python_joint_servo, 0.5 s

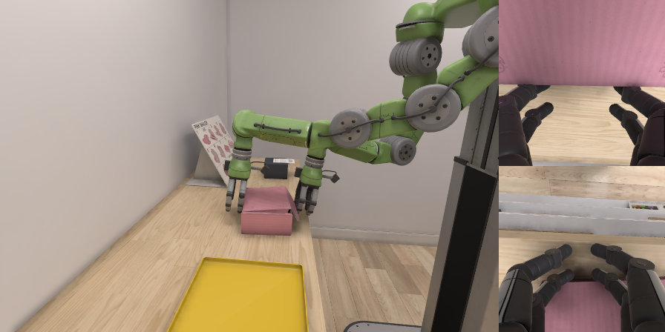R joints -24 -22 40 91 134 123 67, 421 -61 25, 17 1 -99, -7 100 0, 22, tips 18 -19 146, 18 19 147, -18 20 148, -18 -19 147. L joints -21 35 24 35 143 106 82, 641 -6 56, 12 1 -99, -7 100 1, 76, tips 18 46 146, 18 -46 147, -18 -46 147, -18 46 146. Torso joints 729. Base. Camera 497 867 418, 11 -96 -26, -99 -12 1
right.servo_j([-0.423, -0.382, 0.694, 1.585, 2.336, 2.149, 1.165])
right.gripper.move(0.022)
right.move_thumb(0.018, -0.019, 0.146)
right.move_index(0.018, 0.019, 0.147)
right.move_middle(-0.018, 0.020, 0.148)
right.move_ring(-0.018, -0.019, 0.147)
left.servo_j([-0.373, 0.613, 0.417, 0.607, 2.498, 1.849, 1.430])
left.gripper.move(0.076)
left.move_thumb(0.018, 0.046, 0.146)
left.move_index(0.018, -0.046, 0.147)
left.move_middle(-0.018, -0.046, 0.147)
left.move_ring(-0.018, 0.046, 0.146)
torso.move(0.729)
base.move(0.000, 0.000, 0.000)

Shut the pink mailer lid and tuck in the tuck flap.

right.servo_j([-0.407, -0.366, 0.825, 1.554, 2.218, 2.331, 1.026])
right.gripper.move(0.021)
right.move_index(0.018, 0.018, 0.147)
right.move_middle(-0.018, 0.020, 0.147)
left.servo_j([-0.375, 0.604, 0.423, 0.613, 2.497, 1.852, 1.424])
left.gripper.move(0.075)
left.move_thumb(0.019, 0.046, 0.146)
left.move_index(0.018, -0.045, 0.147)
left.move_middle(-0.018, -0.046, 0.146)
